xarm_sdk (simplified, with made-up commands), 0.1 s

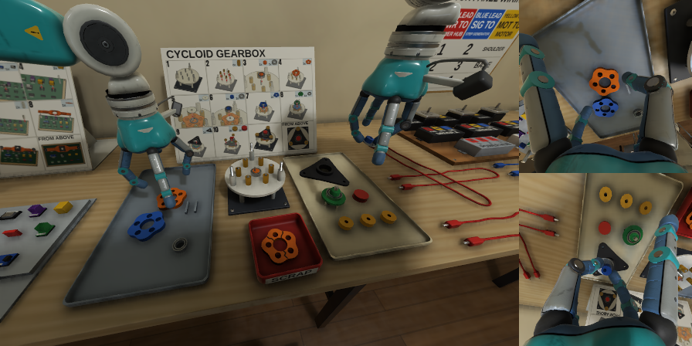R 419 -274 137, 1 1 -100, 51 86 1, 14, tips 0 -13 123, 87 0 116, 0 15 124, -79 0 120. L 461 124 67, 0 0 -100, 34 -94 0, 65, tips 0 39 123, 96 0 109, 0 -39 123, -95 0 109. Base. Head -10 38. Camera 162 -15 287, 77 -14 -62, -18 -98 0
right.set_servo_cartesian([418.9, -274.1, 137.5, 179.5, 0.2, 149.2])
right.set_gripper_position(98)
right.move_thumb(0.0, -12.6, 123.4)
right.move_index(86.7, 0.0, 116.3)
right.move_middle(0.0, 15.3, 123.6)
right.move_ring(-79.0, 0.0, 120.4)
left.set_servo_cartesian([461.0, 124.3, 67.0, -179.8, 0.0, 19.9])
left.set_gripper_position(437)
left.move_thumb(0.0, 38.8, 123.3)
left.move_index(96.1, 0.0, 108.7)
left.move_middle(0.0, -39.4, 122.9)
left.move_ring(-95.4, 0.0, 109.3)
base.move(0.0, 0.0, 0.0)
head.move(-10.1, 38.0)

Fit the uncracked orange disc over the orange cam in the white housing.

right.set_servo_cartesian([418.7, -273.9, 137.7, 179.5, 0.2, 149.2])
right.set_gripper_position(0)
right.move_thumb(0.0, -4.6, 119.4)
right.move_index(86.2, 0.0, 116.7)
right.move_middle(0.0, 6.1, 119.4)
right.move_ring(-79.1, 0.0, 120.3)
left.set_servo_cartesian([461.7, 125.9, 52.6, -179.7, 0.2, 20.1])
left.set_gripper_position(435)
left.move_thumb(0.0, 38.5, 122.8)
left.move_index(95.4, 0.0, 109.0)
left.move_middle(0.0, -39.0, 122.9)
left.move_ring(-96.1, 0.0, 108.8)
